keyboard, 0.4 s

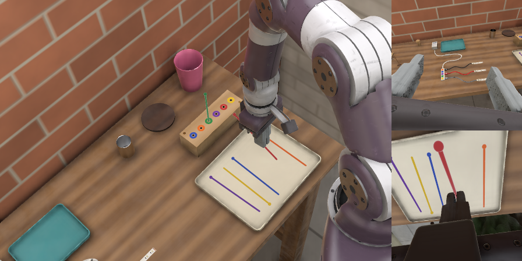R 69 1002 630, 4 100 -6, 66 2 75, 2. L -62 797 88, -64 29 71, 77 27 59, 94. Camera 1098, -7 83 55, 100 8 0

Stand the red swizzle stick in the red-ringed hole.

R> a11 r18 w19 i14 e1 j7 x2
